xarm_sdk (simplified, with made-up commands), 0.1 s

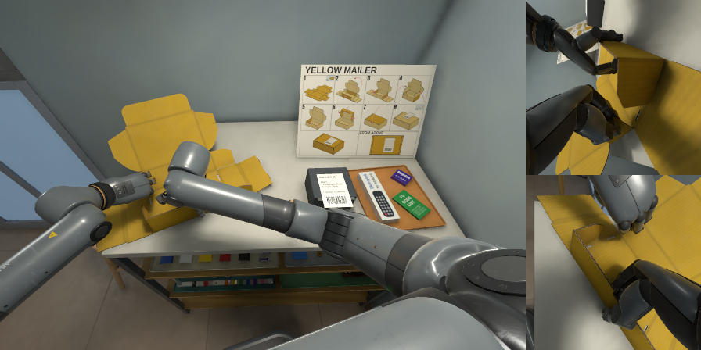R 514 59 17, -28 -15 -95, 83 46 -32, 19, tips 17 22 123, 24 55 121, 6 60 120, -14 61 120. L 607 195 53, 70 9 -70, -14 99 -1, 0, tips 16 -38 123, 24 -52 124, 6 -53 124, -13 -52 121. Base. Head -17 50. Camera 118 -23 593, 62 -19 -76, -29 -96 0
right.set_servo_cartesian([514.4, 58.9, 16.9, -161.5, 0.1, 118.8])
right.set_gripper_position(167)
right.move_thumb(16.8, 22.2, 123.2)
right.move_index(24.3, 55.4, 121.0)
right.move_middle(5.6, 59.8, 120.0)
right.move_ring(-13.9, 61.0, 119.8)
left.set_servo_cartesian([607.5, 195.2, 52.6, -179.5, 45.3, -171.7])
left.set_gripper_position(0)
left.move_thumb(15.8, -38.4, 123.2)
left.move_index(23.9, -51.7, 124.3)
left.move_middle(5.6, -52.5, 124.4)
left.move_ring(-13.0, -51.9, 121.4)
base.move(0.0, 0.0, 0.0)
head.move(-16.9, 50.1)

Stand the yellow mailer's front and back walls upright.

right.set_servo_cartesian([516.2, 55.3, 3.1, -159.9, 0.0, 118.4])
right.set_gripper_position(248)
right.move_thumb(17.1, 24.3, 123.2)
right.move_index(25.5, 66.4, 124.4)
right.move_middle(5.6, 70.7, 124.6)
right.move_ring(-13.5, 63.7, 120.6)
left.set_servo_cartesian([605.7, 195.0, 44.9, -178.9, 47.3, -170.8])
left.move_thumb(23.6, -67.6, 110.1)
left.move_index(22.9, -37.9, 118.2)
left.move_middle(5.6, -46.5, 121.1)
left.move_ring(-12.0, -41.9, 116.0)
base.move(0.1, 0.0, 0.0)
head.move(-16.8, 50.0)
